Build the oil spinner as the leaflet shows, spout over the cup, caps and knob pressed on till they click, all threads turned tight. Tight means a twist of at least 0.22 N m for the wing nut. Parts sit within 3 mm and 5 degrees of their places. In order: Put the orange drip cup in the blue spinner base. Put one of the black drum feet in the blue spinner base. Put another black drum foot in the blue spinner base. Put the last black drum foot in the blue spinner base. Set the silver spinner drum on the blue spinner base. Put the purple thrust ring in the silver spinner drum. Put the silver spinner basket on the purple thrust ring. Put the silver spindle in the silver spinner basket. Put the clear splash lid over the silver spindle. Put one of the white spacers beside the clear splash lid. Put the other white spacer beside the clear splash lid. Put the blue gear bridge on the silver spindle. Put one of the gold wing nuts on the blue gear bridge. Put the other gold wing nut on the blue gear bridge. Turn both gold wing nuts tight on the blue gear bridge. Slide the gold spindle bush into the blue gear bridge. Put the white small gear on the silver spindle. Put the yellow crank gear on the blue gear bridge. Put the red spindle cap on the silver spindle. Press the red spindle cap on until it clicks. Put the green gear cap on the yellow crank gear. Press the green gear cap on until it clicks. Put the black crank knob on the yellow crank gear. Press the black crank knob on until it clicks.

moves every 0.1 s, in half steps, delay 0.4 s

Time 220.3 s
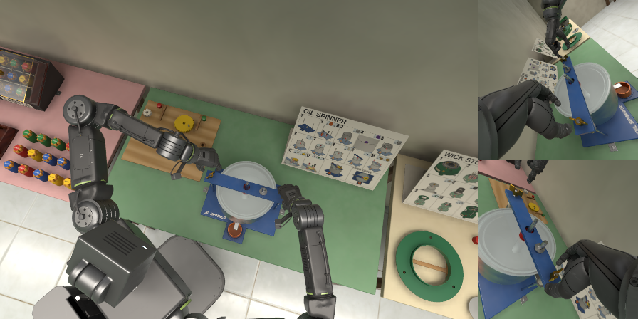C569 R547744306500600500474500597024t513514604i513565605m505537563r492534556l483533550e557710211 L485737330502600500400502492024t513486605i513436606m505463562r492466555l482467550e392698358

L492504493500452500500e533460493
L492506493500452500500e535452490
L491510491500450500500e539448488
L491512491498450501500e543446483
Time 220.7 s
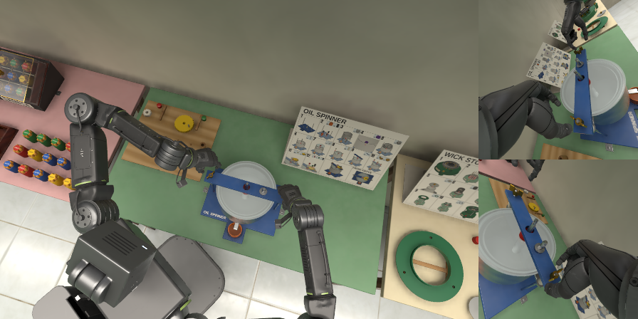C569 R547744306500600500474500597024t513514604i513565605m505537563r492534556l483533550e557710211 L485736330502600501408502462024t513486605i513436606m505463562r492466555l482467550e396693358

L489514492498450501500e546444479
L489514492498450501500e547444477
L489514492500450500500e550438470
L489516492500452500500e553434464
